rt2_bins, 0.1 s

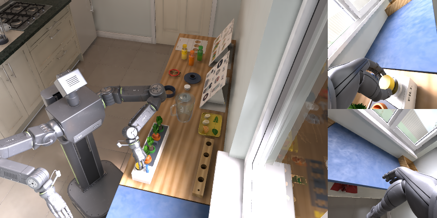R 468 -362 1112, 0 0 -100, 100 0 0, 81, tips 13 -10 103, 18 89 104, 3 90 105, -11 90 102, -24 88 86. L 461 87 976, 2 -1 -100, -98 20 -2, 32, tips 13 -18 104, 20 -63 106, 5 -62 105, -9 -35 47, -18 -35 43. Base. Camera 1167 -435 2306, -49 50 -71, 72 69 0

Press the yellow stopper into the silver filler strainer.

0 128 128 128 128 128 128 0 128 128 128 128 128 128 128 128 128 128 128 128 128 128 128 128 129 126 128 128 128 201 128 128 128 128 128 128 128 128 128 128 128 128 128 128 128 128 128 128
